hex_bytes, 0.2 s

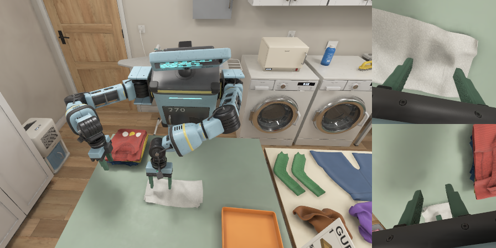R -355 715 622, 9 100 -1, 7 0 100, 40. L -127 827 583, -1 98 -19, -100 1 8, 72. Base. Camera 869, -1 62 78, 100 1 0

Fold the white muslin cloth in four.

800800800800800800A1C808803802800800800576800727800
